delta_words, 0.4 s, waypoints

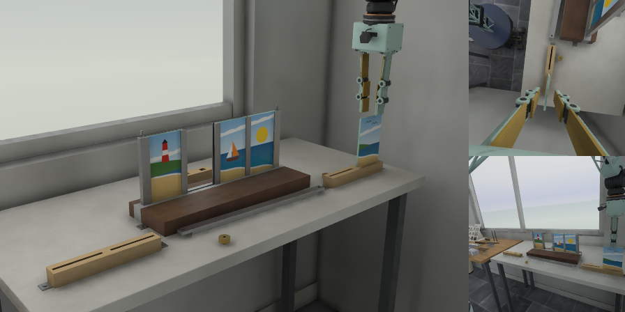R 411 351 1589, 0 100 0, -65 0 76, 40. Base. Camera 567, 0 31 95, 100 -1 0

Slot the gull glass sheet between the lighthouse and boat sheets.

R down 91 close 1 B500500500
